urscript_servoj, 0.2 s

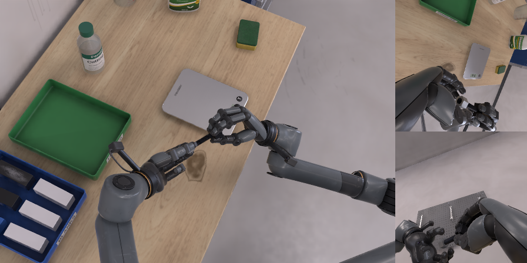R joints 30 16 -49 100 5 20 73, 488 181 255, -8 100 2, 54 3 84, 7, tips 16 37 123, 25 60 124, 6 61 124, -14 43 57. L joints 26 129 -49 121 5 48 -124, 476 255 255, 23 -97 0, -30 -7 95, 36, tips 17 -21 123, 26 -73 125, 6 -73 125, -13 -40 66. Torso joints 656. Camera 88 456 1223, 39 -22 -89, -35 -93 8
servoj([0.5240, 0.2833, -0.8492, 1.7490, 0.0895, 0.3461, 1.2691]) # right
rq_move(236) # right
set_thumb([0.016, 0.037, 0.123]) # right
set_index([0.025, 0.060, 0.124]) # right
set_middle([0.006, 0.061, 0.124]) # right
set_ring([-0.014, 0.043, 0.057]) # right
servoj([0.4523, 2.2467, -0.8536, 2.1084, 0.0900, 0.8357, -2.1681]) # left
rq_move(160) # left
set_thumb([0.017, -0.021, 0.123]) # left
set_index([0.026, -0.073, 0.125]) # left
set_middle([0.006, -0.073, 0.125]) # left
set_ring([-0.013, -0.040, 0.066]) # left
set_torso([0.656])

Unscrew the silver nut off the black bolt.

servoj([0.5198, 0.2813, -0.8474, 1.7525, 0.0845, 0.3465, 1.2622]) # right
rq_move(254) # right
set_thumb([0.019, 0.060, 0.113]) # right
set_index([0.024, 0.046, 0.118]) # right
set_middle([0.005, 0.051, 0.119]) # right
set_ring([-0.013, 0.043, 0.057]) # right
servoj([0.4572, 2.2532, -0.8605, 2.1148, 0.0979, 0.8351, -2.1668]) # left
set_ring([-0.013, -0.041, 0.066]) # left
